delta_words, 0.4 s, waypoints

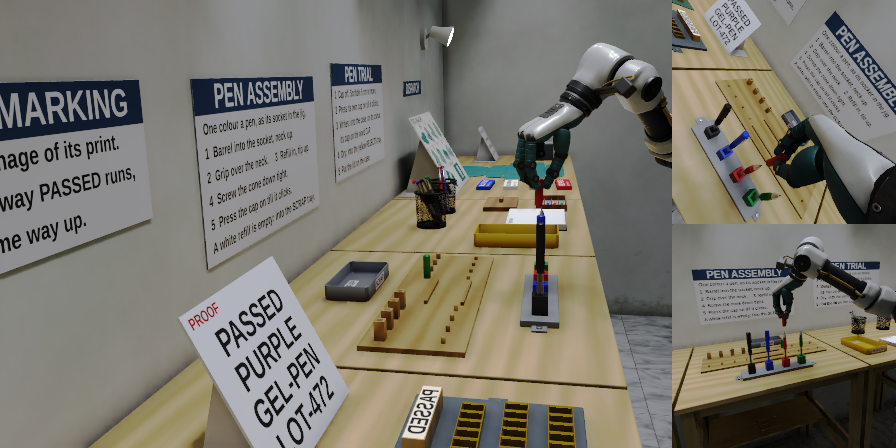R 347 187 1209, -8 100 6, -99 -7 -15, 5, tips 15 35 124, 23 55 125, 6 56 125, -10 43 56, -22 42 51. Base. Camera 394, -1 20 98, 100 5 0

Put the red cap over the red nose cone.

R right 3 down 4 near 4 tipaway 0 close 5t500509497i499496499m500494497r500500500l501499500 B500500500
